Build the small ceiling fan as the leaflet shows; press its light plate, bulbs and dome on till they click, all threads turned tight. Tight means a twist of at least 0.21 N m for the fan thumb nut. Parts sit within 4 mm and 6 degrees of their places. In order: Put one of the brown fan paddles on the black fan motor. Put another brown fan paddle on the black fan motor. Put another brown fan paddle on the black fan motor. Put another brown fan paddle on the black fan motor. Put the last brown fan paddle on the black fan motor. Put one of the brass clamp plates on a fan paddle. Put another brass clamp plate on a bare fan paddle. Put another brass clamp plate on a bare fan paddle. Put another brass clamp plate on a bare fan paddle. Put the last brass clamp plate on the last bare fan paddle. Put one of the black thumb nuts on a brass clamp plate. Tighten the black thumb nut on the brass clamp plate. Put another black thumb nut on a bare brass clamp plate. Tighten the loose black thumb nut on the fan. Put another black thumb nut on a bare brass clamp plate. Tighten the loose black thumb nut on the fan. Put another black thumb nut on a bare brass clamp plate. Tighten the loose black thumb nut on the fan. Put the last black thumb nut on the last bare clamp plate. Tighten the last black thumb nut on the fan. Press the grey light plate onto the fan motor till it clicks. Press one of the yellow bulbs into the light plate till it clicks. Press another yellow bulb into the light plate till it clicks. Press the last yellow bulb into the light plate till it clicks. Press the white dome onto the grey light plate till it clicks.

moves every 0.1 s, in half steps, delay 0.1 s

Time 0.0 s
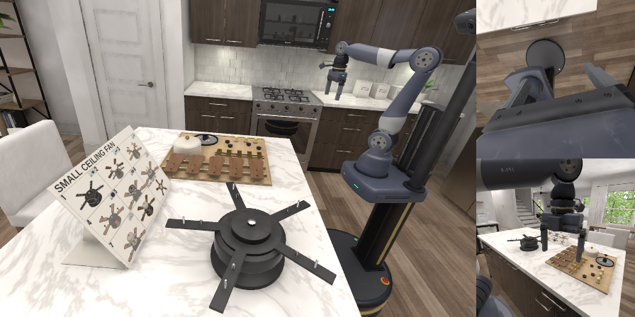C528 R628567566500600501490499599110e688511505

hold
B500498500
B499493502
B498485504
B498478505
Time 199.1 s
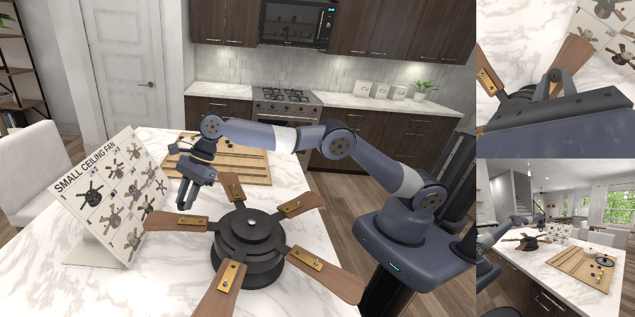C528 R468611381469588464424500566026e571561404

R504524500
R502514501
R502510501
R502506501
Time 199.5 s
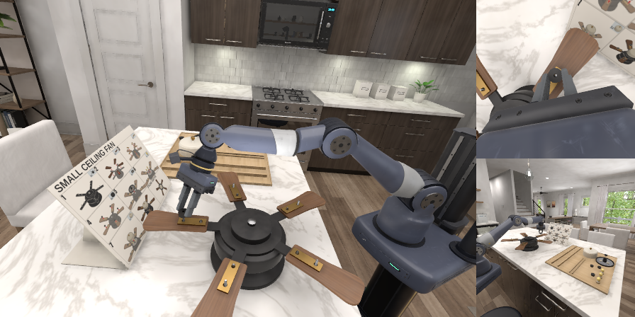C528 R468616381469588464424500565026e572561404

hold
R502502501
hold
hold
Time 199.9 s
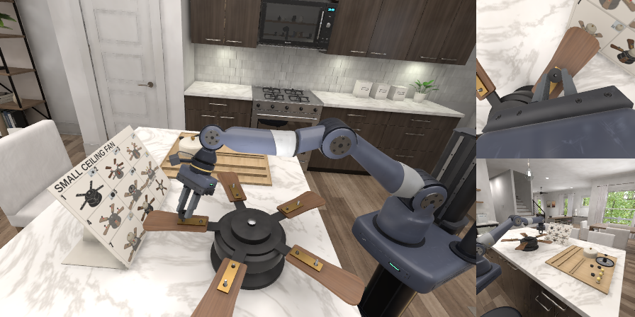C528 R468617381469588464424500565026e571561404

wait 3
R502504501
R502510501
R502510501
R502506501500504500500
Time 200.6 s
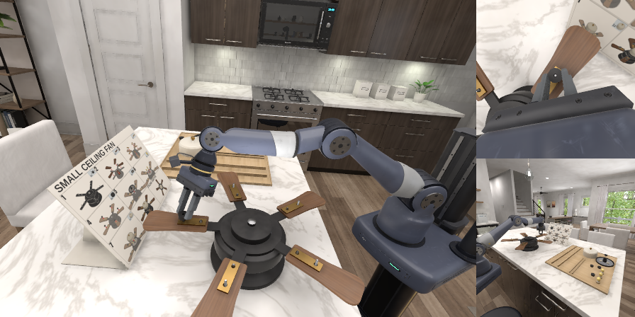C528 R468619381469588464424500565026e571561404

R502504501500526500500
R502504501500554500500
R502504501501578498500
R502504501501592498500
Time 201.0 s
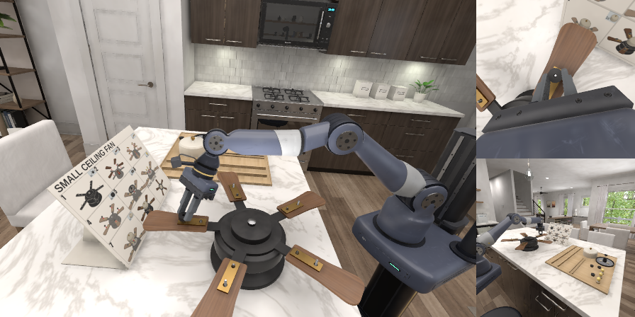C528 R468619381462588471439500579026e575555402

R502504501501596498500
R502504501501596498500
R502504501501596498500
R499502502501598498500
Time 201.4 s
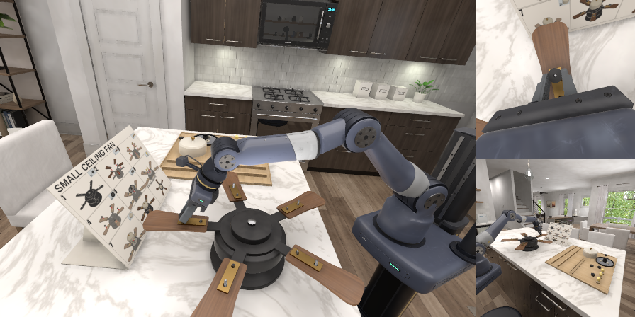C528 R468619381453588502504500600026e578551394

R499502502500584500500
R497500501502568501500
R499500502502542501500
R499500502499516502500
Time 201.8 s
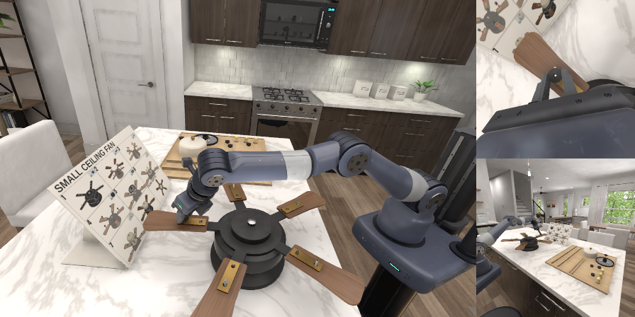C528 R469619381464588530562499578026e572566385

hold
hold
R499500502501480503511
R501500503502458505500
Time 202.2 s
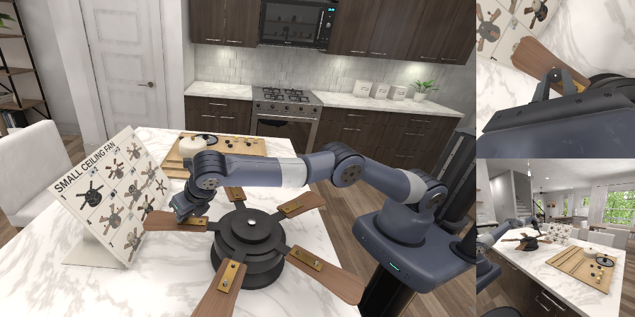C528 R469619381466588532568499574026e570570384

R502500501501446507500
R504496502501432507500
R504496502501416510500
R504498502500412512500
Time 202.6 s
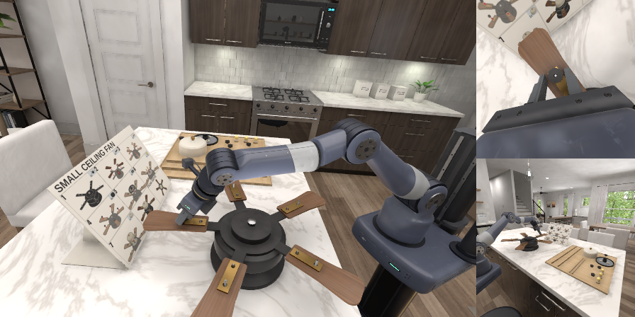C528 R468619381453586517534500594037e578553389

R502498501497416510500
R500498500498418508500
R500498500497418510500
R501498498493418508500
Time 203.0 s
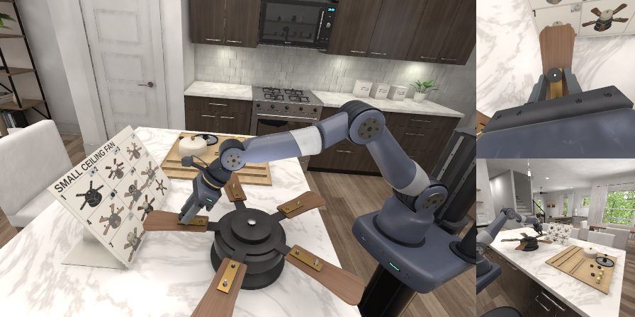C528 R468619381446583484472500596037e581546399

R500496500493418508500
R501496498493420508500
R501496498492426507481
R503498499494464503500
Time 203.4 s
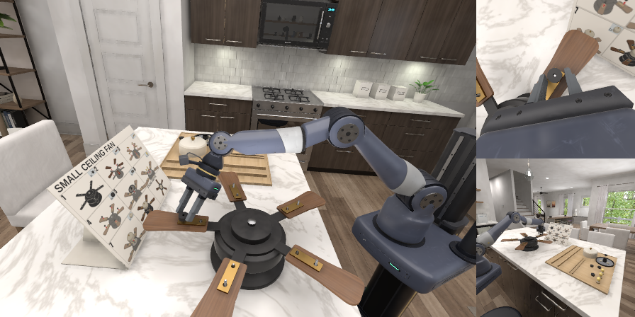C528 R468619381461579452423500563037e574555408

R504500500497518501500
R502500501502560501500
R502500501502582501500
R503500504502586501500
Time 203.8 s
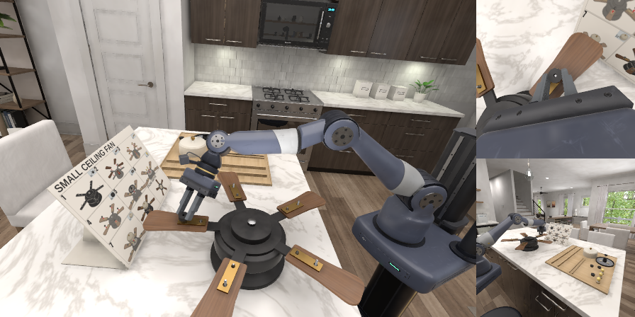C528 R468619381458577452425500566026e576554408

R503500504501578498500
R504502502501568498500
R505502503501564498500
R504502502501562498500
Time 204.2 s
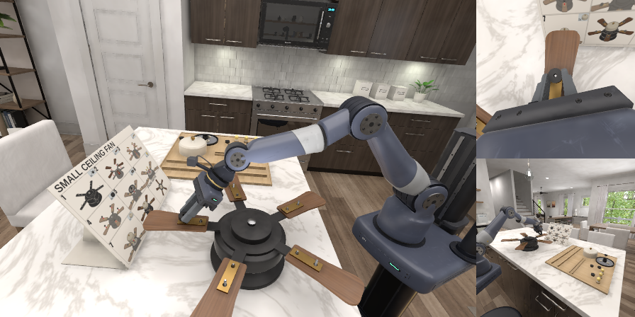C528 R468619381438577484475500597026e583543399

R504502502501562498500
R504500502500566500500
R504500502500578500500
R502500501501592498500
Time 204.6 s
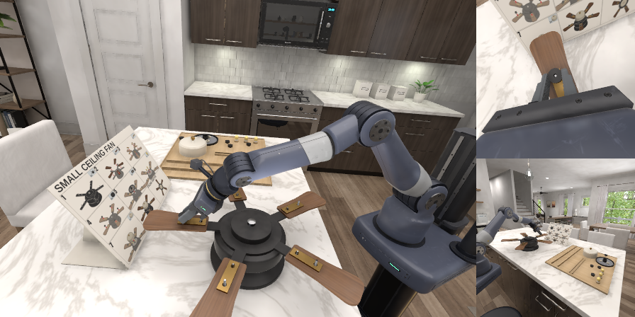C528 R468619381437577514522500598026e583545391

R502500501502582501500
R500498500502562501500
R500498500502536501511
R500498500501496503500
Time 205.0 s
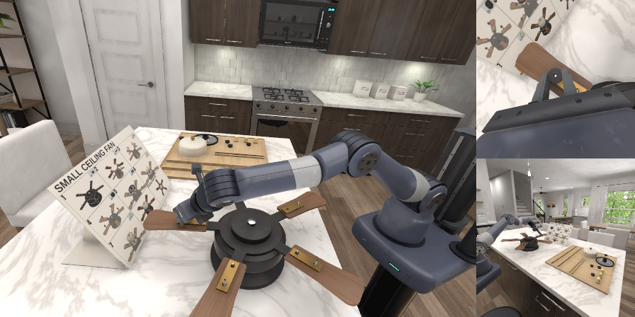C528 R468619382456577546572499569026e575563381

R502500501499462502500
R505496503498436499500
R504500502498418499500
R502498501499416502500
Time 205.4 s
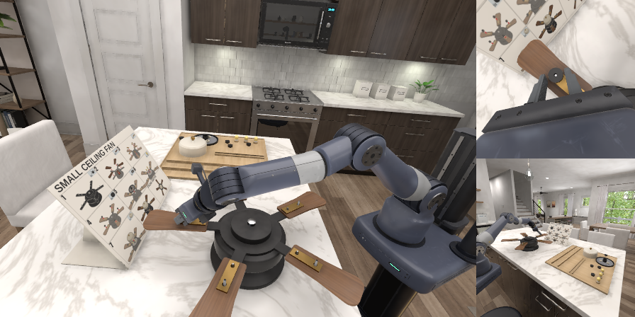C528 R468619381447577536555499583037e579554384

R503498499499424502500
R503500499498434499500
R502498501498436499500
R502498501500436500500
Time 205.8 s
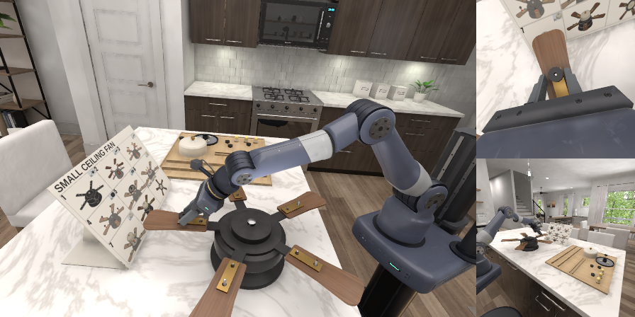C528 R468620381436577501502500600037e584543394

R501498498500436500500
R501498498498432499500
R501496498497422501500
R501496498499414502500
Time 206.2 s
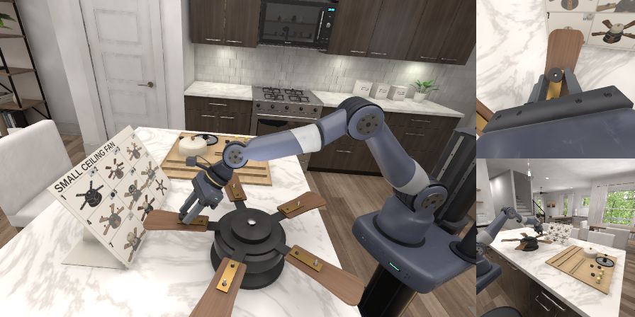C528 R468620381443577472456500590037e582545402

R501496498499420502500
R503498499497434501481
R503498499499482502500
R504500500500536500500
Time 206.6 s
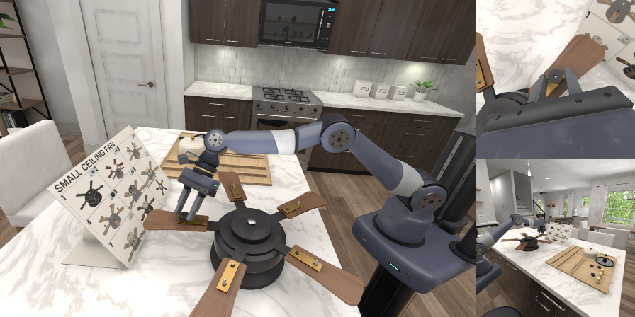C528 R468619381467577445414500551033e571561410

R503498499500572500500
R504498500501586498500
R506500501503584499500
R506500501500572500500
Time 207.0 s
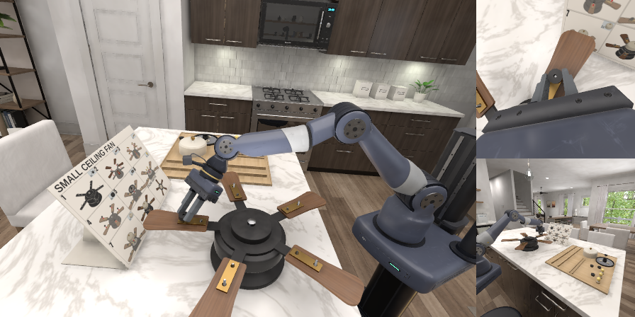C528 R468620381447577464444500583028e580548405

R506500501500564500500
R506500501501562498500
R507500499501562498500
R507500499500564500500
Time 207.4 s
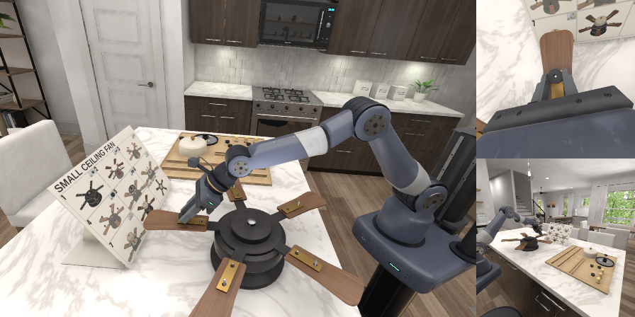C528 R468619382436577494491500600028e584543396

R507498499500570500500
R505498498500582500500
R505498498502588501500
R504498497502574501500
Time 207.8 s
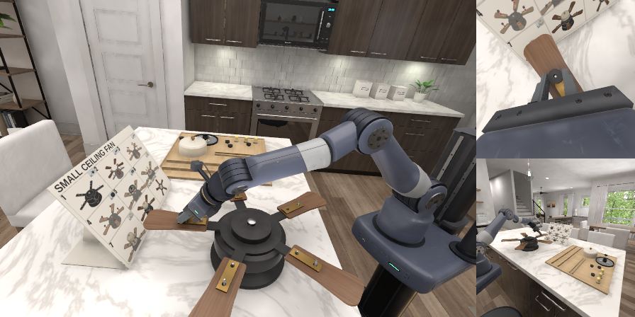C528 R468619382443577528544500590028e581550387

R502496496502556501510
R503498495499520502500
R502498496499480502500
R504494502499452502500
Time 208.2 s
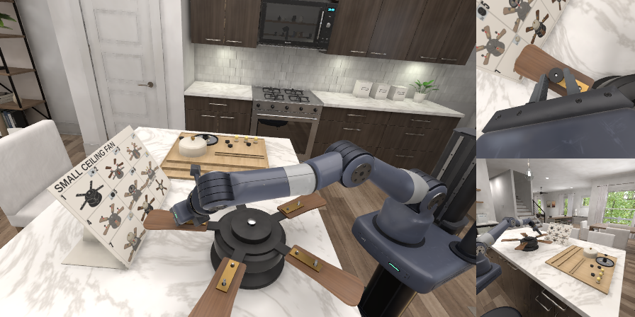C528 R468620381458577548575500566037e574566380

R504498502500428500500
R503500499500414500500
R502498501497418501500
R502498501497428501500
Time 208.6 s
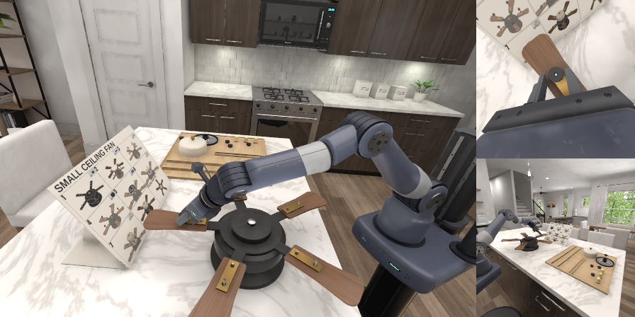C528 R468620381440577523535499594038e582548388

R502498501500434500500
R503498499500436500500
R501498498498436499500
R501498498498436499500
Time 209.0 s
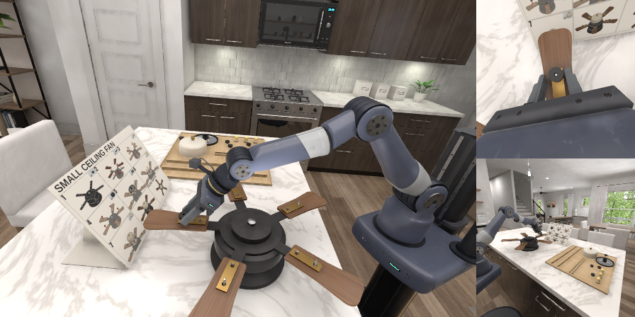C528 R468620381437577491486500599038e584543397

R501496498499428502500
R501496498499418502500
R501496498499416502500
R501498498497422501500
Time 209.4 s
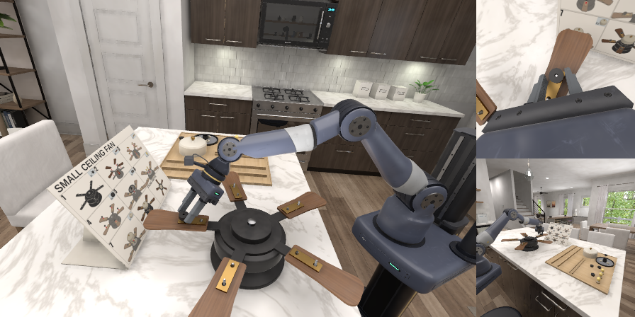C528 R468620381450577460438500578038e579549406

R503498499497450501480
R504500500500504500500
R505496498502552501500
R504496500502580501500
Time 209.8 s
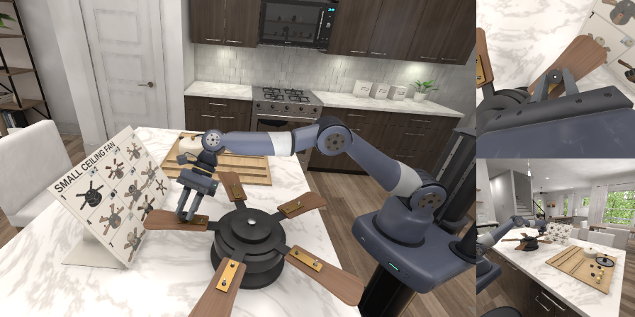C528 R468620381465577446416501555028e572559410

R506498501501586498500
R506498501501578498500
R509498500500570500500
R509498500500564500500
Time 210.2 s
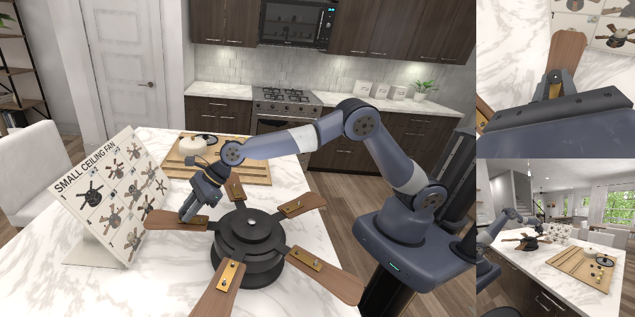C528 R468620382441577475461500592026e582545402

R510498499501562498500
R508498498501562498500
R508498498500564500500
R508498498501574498500
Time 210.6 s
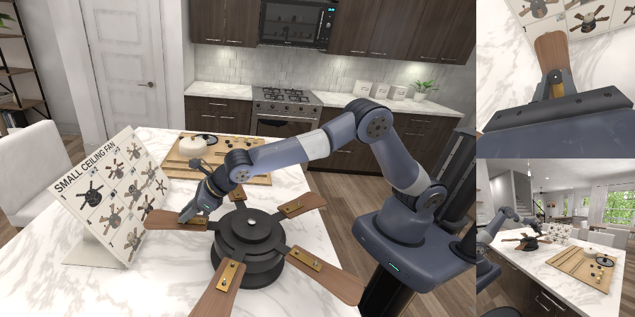C528 R468620382436577505508500600026e584544393

R506498497501590498500
R505496496502584501500
R504496493502566501500
R504496493502548501500
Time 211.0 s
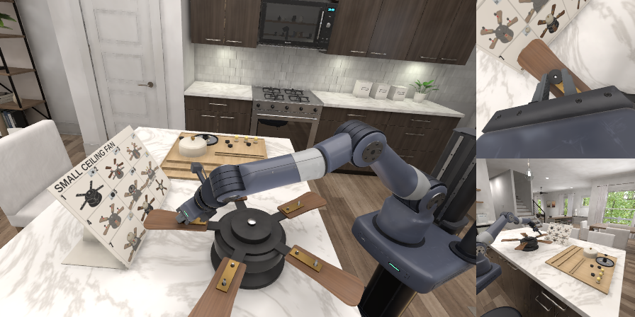C528 R468620382451577540563500578026e577557383

R504496493501526503500
R505496496499508502500
hold
hold
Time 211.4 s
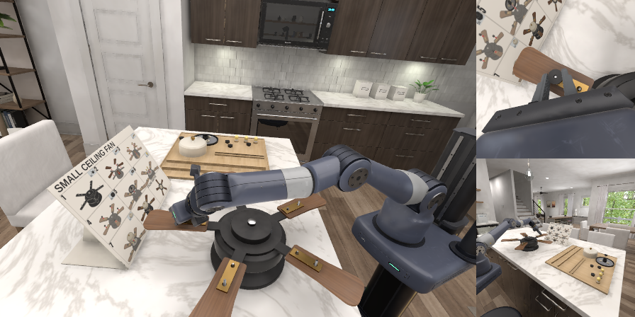C528 R468620382461577551579499562026e572570379

R503496495500480500511
R503496495499458502500
R504496497499440502500
R504498500498422499500
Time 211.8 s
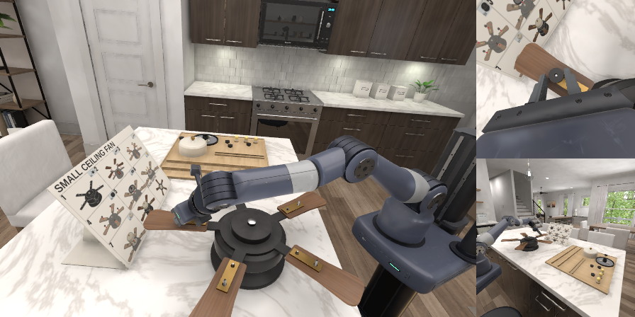C528 R468620381454577544569499573037e575561381

R504500500498414499500
R504498502497422501500
R502498501497432501500
R500498500500436500500
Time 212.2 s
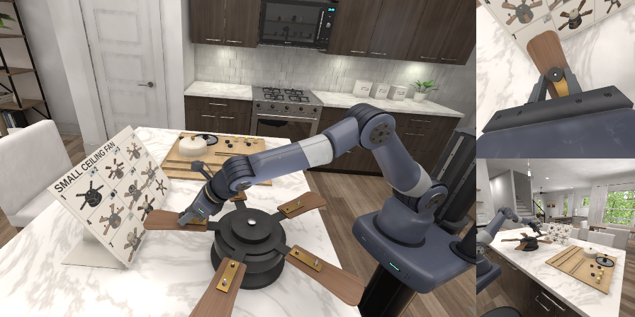C528 R469620381437577511517500599037e583545391

R500498500500436500500
R503498499498436499500
R503498499497434501500
R501496498499426502500
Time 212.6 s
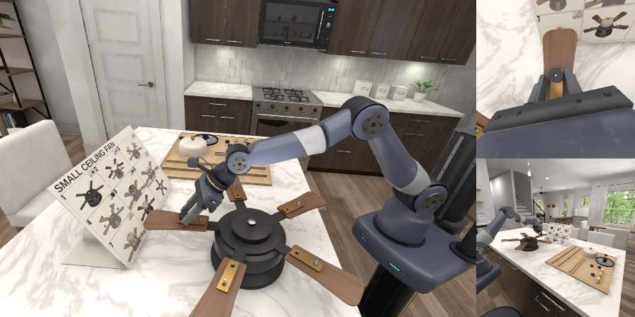C528 R468620382439577481471500596037e583544400

R501496498499414502500
R501496498497416501500
R501498498497426501481
R503498499500466500500
